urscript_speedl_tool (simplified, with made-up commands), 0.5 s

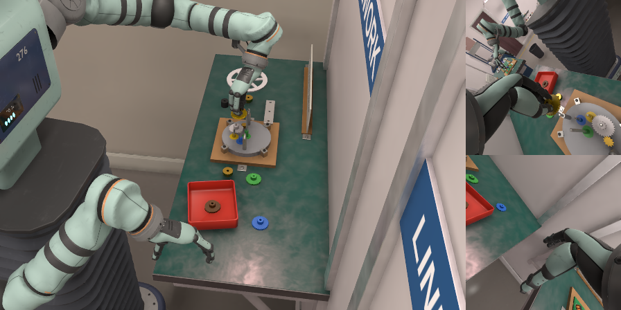R -90 765 513, 0 100 0, 100 0 3, 81, tips 13 -10 103, 18 89 104, 3 90 105. L 22 770 958, 0 100 0, 48 0 88, 5, tips 12 -31 104, 20 -49 106, 5 -48 105. Base. Camera 928, 0 70 72, 100 -1 0

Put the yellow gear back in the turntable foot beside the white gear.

right: speedl(in_tool([0.001, 0.000, 0.000, 0.00, 0.00, 0.00]), a=5)
right: rq_move(0)
right: set_thumb([0.000, 0.000, 0.000])
right: set_index([0.000, 0.000, 0.000])
right: set_middle([0.000, 0.000, 0.000])
left: speedl(in_tool([0.056, 0.054, 0.134, 0.01, 0.00, 0.50]), a=5)
left: rq_move(255)
left: set_thumb([0.000, 0.000, 0.000])
left: set_index([0.000, 0.000, 0.000])
left: set_middle([0.000, 0.000, 0.000])
set_base([0.000, 0.000, 0.000])
